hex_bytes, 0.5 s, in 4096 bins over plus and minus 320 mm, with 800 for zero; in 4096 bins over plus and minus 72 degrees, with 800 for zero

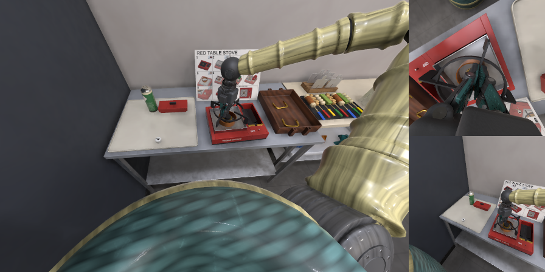R 107 500 539, 0 100 0, -80 0 60, 4. Head -17 53. Camera 654, 0 80 61, 100 0 0

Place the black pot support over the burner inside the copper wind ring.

8038018F18008007FFFFA800800
